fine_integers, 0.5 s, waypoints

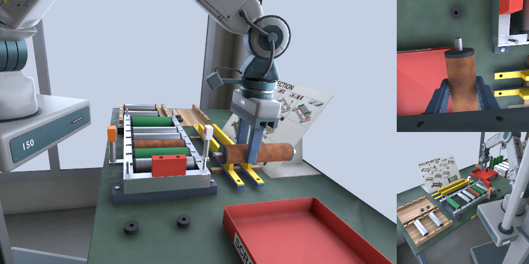R 666 -70 161, -1 1 -100, -38 93 1, 39. Base. Camera 601 -544 367, -7 94 -34, 99 11 9
66555,-7005,16088,6009,-30795,-131,3914,0,0,0

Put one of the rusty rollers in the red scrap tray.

74489,-15864,9858,5997,-30864,-95,0,3,0,-3
